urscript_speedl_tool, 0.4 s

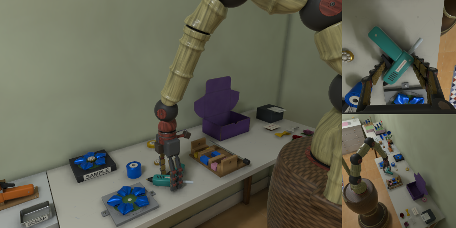R -22 542 756, 1 100 0, 51 -1 -86, 83. Base. Camera 564, -1 35 94, 100 3 0

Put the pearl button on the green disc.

speedl(in_tool([0.001, 0.000, 0.000, 0.00, 0.00, 0.00]), a=5)
rq_move(62)
set_base([0.000, 0.000, 0.000])
